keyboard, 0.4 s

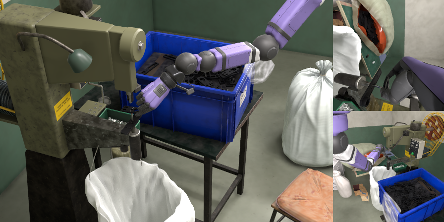R -133 1004 1367, -66 71 24, -37 -3 -93, 10, tips 15 24 122, 15 67 123, 7 32 70, -8 28 64, -17 31 56. Base. Camera 1370, -2 59 80, 100 4 0

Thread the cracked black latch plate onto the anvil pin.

> d1 f6 x10 thumb 0 -1 1 index 0 1 0 middle 0 0 2 ring 0 1 1 little -1 0 2
